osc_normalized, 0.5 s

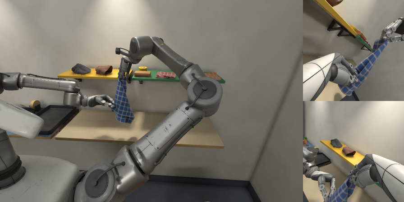R 588 -169 391, 10 33 -94, 92 32 21, 0, tips 19 54 132, 28 59 137, 6 47 131, -12 51 132. L 564 -115 228, -44 -86 -26, -89 45 0, 0, tips 18 -47 135, 26 -57 136, 2 -51 135, -11 -50 131. Base. Camera -194 -364 622, 91 4 -42, 5 -100 2

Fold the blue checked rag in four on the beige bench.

[-0.014, -0.001, -0.013, 0.001, 0.002, -0.013, 1.00, 0.000, 0.000, 0.000, 0.000, 0.000, 0.000, 0.000, 0.000, 0.000, 0.000, 0.000, 0.000, -0.008, 0.026, 0.000, 0.024, -0.024, 0.166, 1.00, 0.000, 0.000, 0.000, 0.000, 0.000, 0.000, 0.000, 0.000, 0.000, 0.000, 0.000, 0.000, 0.000, 0.000, 0.000]
